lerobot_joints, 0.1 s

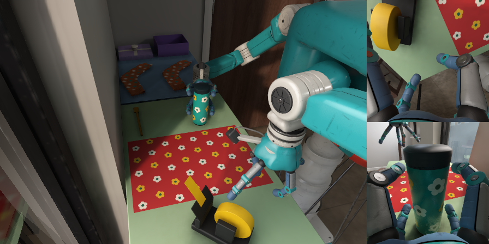R joints 1 50 -17 111 135 -44 47, 388 -202 82, 32 95 -2, 66 -24 -71, 96, tips 0 -54 123, 55 0 124, 0 55 124, -55 0 124. L joints 89 59 -80 123 -84 81 4, 372 176 124, 0 -1 -100, 21 -98 1, 41, tips 0 27 123, 96 0 108, 0 -27 123, -96 0 108. Torso joints 433. Camera 629 428 528, -21 -76 -62, -96 27 1
{"right_j1.pos": 1.0, "right_j2.pos": 50.1, "right_j3.pos": -17.1, "right_j4.pos": 111.1, "right_j5.pos": 135.1, "right_j6.pos": -44.2, "right_j7.pos": 47.0, "right_grip.pos": 76, "right_thumb_x.pos": 0.0, "right_thumb_y.pos": -54.0, "right_thumb_z.pos": 123.4, "right_index_x.pos": 55.1, "right_index_y.pos": 0.0, "right_index_z.pos": 123.5, "right_middle_x.pos": 0.0, "right_middle_y.pos": 55.1, "right_middle_z.pos": 123.5, "right_ring_x.pos": -55.1, "right_ring_y.pos": 0.0, "right_ring_z.pos": 123.5, "left_j1.pos": 89.1, "left_j2.pos": 59.1, "left_j3.pos": -79.6, "left_j4.pos": 122.6, "left_j5.pos": -84.0, "left_j6.pos": 81.0, "left_j7.pos": 3.7, "left_grip.pos": 33, "left_thumb_x.pos": 0.0, "left_thumb_y.pos": 27.5, "left_thumb_z.pos": 122.9, "left_index_x.pos": 96.0, "left_index_y.pos": 0.0, "left_index_z.pos": 108.3, "left_middle_x.pos": 0.0, "left_middle_y.pos": -27.1, "left_middle_z.pos": 123.3, "left_ring_x.pos": -96.0, "left_ring_y.pos": 0.0, "left_ring_z.pos": 108.4, "t1.pos": 432.7}

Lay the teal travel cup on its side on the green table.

{"right_j1.pos": 1.0, "right_j2.pos": 50.1, "right_j3.pos": -17.1, "right_j4.pos": 111.0, "right_j5.pos": 135.1, "right_j6.pos": -44.2, "right_j7.pos": 47.0, "right_grip.pos": 69, "right_thumb_x.pos": 0.0, "right_thumb_y.pos": -49.0, "right_thumb_z.pos": 123.6, "right_index_x.pos": 52.0, "right_index_y.pos": 0.0, "right_index_z.pos": 122.7, "right_middle_x.pos": 0.0, "right_middle_y.pos": 51.9, "right_middle_z.pos": 122.7, "right_ring_x.pos": -51.9, "right_ring_y.pos": 0.0, "right_ring_z.pos": 122.7, "left_j1.pos": 89.1, "left_j2.pos": 59.1, "left_j3.pos": -79.6, "left_j4.pos": 122.6, "left_j5.pos": -84.0, "left_j6.pos": 81.0, "left_j7.pos": 3.7, "left_grip.pos": 33, "left_thumb_x.pos": 0.0, "left_thumb_y.pos": 27.6, "left_thumb_z.pos": 122.9, "left_index_x.pos": 95.5, "left_index_y.pos": 0.0, "left_index_z.pos": 108.6, "left_middle_x.pos": 0.0, "left_middle_y.pos": -27.9, "left_middle_z.pos": 122.5, "left_ring_x.pos": -96.3, "left_ring_y.pos": 0.0, "left_ring_z.pos": 108.2, "t1.pos": 432.7}
